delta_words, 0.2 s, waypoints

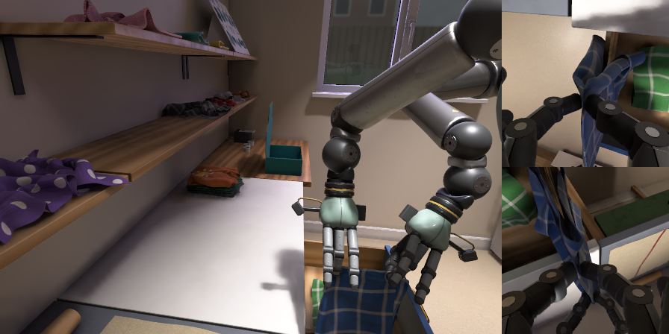R 295 388 495, -57 80 -19, -16 -34 -92, 0, tips 0 -16 144, 23 87 142, 0 1 146, -23 77 145. L 184 388 512, -3 94 -34, 17 34 92, 0, tips 0 8 144, 23 -77 145, 0 -9 145, -23 -78 145. Base. Camera 1268, 1 32 95, 100 -2 0

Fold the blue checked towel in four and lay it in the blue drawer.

R right 3 down 18 away 3 tipaway 0 open 1t500530483i500502499m500458463r500500500 L down 18 away 4 tipaway 0t500470481i500500500m500542467r500500500 B500500500
